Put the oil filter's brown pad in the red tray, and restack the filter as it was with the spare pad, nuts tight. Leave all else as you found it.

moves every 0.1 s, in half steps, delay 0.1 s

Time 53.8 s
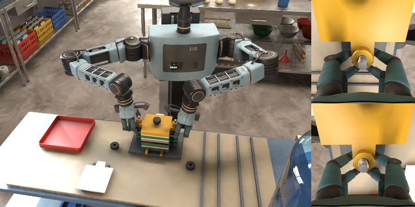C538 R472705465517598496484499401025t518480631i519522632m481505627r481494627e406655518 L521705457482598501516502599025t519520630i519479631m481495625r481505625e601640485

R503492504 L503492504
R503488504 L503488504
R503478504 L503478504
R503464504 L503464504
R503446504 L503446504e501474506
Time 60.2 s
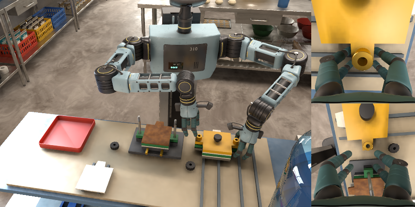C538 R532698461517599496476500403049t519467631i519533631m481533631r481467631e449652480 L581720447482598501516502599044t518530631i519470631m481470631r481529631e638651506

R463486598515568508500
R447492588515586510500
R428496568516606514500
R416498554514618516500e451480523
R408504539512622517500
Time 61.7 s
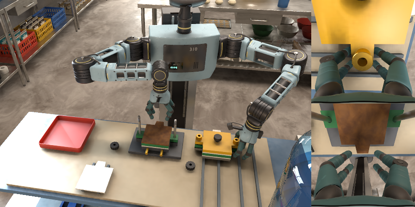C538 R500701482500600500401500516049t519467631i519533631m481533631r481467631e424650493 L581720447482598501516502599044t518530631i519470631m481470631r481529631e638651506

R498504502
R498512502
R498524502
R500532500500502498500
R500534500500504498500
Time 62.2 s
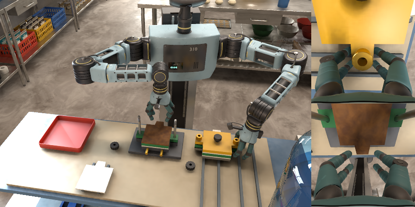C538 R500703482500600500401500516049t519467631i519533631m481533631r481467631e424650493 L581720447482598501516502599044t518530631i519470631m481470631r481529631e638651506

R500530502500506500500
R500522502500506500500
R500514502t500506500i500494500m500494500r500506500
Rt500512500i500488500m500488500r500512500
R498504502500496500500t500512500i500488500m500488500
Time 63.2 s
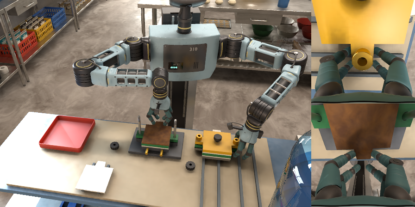C538 R500709482500600500401500516030t519478630i519524631m481509626r481491626e424653493 L581720447482598501516502599044t518530631i519470631m481470631r481529631e638651506

Rt500531486i500455473m500477485r500523485
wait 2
R500494502t500530486
R500484502
R500462502
R498436502
R500410502e504456499
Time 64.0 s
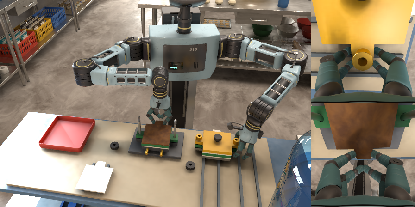C538 R500707482500600501401500516029t518479630i519524631m481505625r481495625e424652493 L581720447482598501516502599044t518530631i519470631m481470631r481529631e638651506

R498392502
R496382503
R488384504
R464404503
R434432505
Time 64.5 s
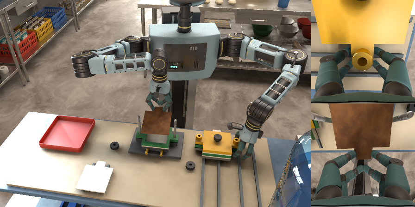C538 R499686482500600500401500516029t518479630i519524631m481505625r481495625e425643493 L581720448482598501516502599044t518530631i519470631m481470631r481529631e638650506

R398462508
R372484509
R356498511
R352508512
R354520511
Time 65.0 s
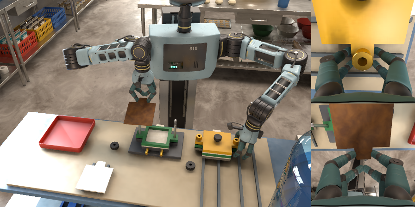C538 R480677483501600500401501516029t518479630i519524631m481505625r481495625e411644509 L581720447482598501516502599044t518530631i519470631m481470631r481529631e638650506

R358532511
R360546511
R362556510e476526638
R362562510e489524627
R364564510e497520615
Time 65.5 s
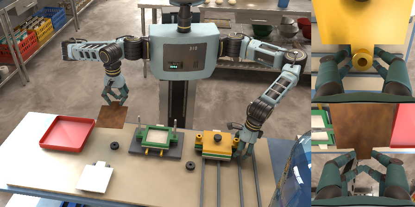C538 R452684485502600501401501516029t518479630i519524631m481505625r481495625e400650538 L581720448482598501516502599044t518530631i519470631m481470631r481529631e638650506

R368564512e505514600 Le500500498
R376560511e509508584
R398548510e508504559
R426536508e505502540
R456520506e503500522
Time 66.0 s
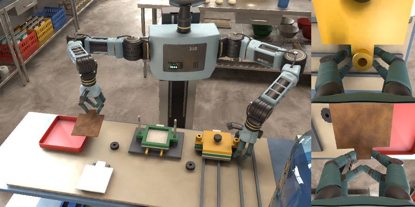C538 R426696486501600501401501516029t518479630i519524631m481505625r481495625e401653558 L581720448482598501516502599044t518530631i519470631m481470631r481529631e638651506

Re501500510
hold
R500500502498500502500
hold
hold
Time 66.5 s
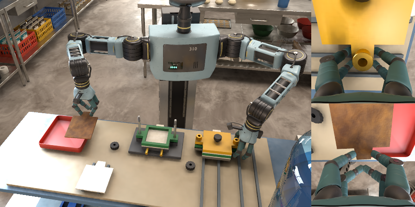C538 R420699487500600500401500516029t518479630i519524631m481505625r481495625e401653560 L581720447482598501516502599044t518530631i519470631m481470631r481529631e638651506

R488504504
R472508504
R446520505500502500500
R424530508
R414542509
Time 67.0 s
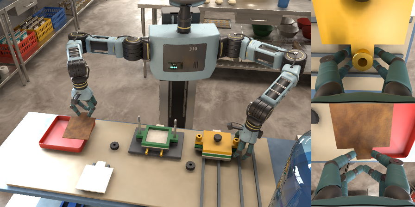C538 R417700487500600500401500516029t518479630i519524631m481505625r481495625e402653562 L581720447482598501516502599044t518530631i519470631m481470631r481529631e638651506

R416550509498502500500e504504516 Le500502498
R434562507498502502500e503504508
R454568506e498504502
R474568505i500455472e500502498 Le500494500
R488558504498498502500
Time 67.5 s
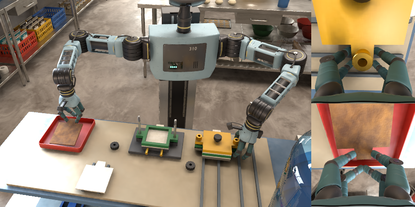C538 R402711488501600500402500518029t518479630i519524631m481505625r481495625e403653565 L581720448482598501516502599044t518530631i519470631m481470631r481529631e638651506

R496540503498496500500
R501524504t500523491i500463482m500482489r500518489
R502510502500500500500t500508498i500486496m500494497r500506497
R502504502500504500500t500499500i500501500m500501500r500499500
R502500502t500497500i500503500m500503500r500497500
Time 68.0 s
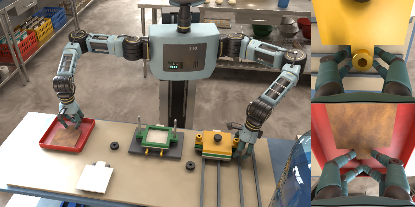C538 R400720488500600500401500516030t518478630i519524631m481506625r481495625e402653564 L581720448482598501516502599044t518530631i519470631m481470631r481529631e638650506

Rt500496500i500505500m500504500r500496500
Rt500489500i500511500m500519504r500481504
Ri500512500m500521505r500479505
Rt500495500i500511499m500518504r500481504
Ri500508499m500511502r500488502
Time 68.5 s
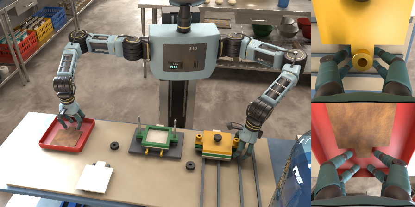C538 R400720488500600500402500518050t518467631i519533631m481521629r481480629e402653564 L581720448482598501516502599044t518530631i519470631m481470631r481529631e638650506

Ri500499500m500506501
Ri500495501m500504501
R504498501r500498500
Ri500496500m500502500
hold
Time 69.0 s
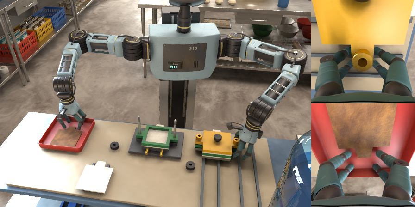C538 R400720488500600500402500518052t518466631i519535631m481532631r481468631e402653564 L581720447482598501516502599044t518530631i519470631m481470631r481529631e638650506

hold
R502490502
R502476502
R504456497
R507442489t500494500i500506500m500506500r500493500
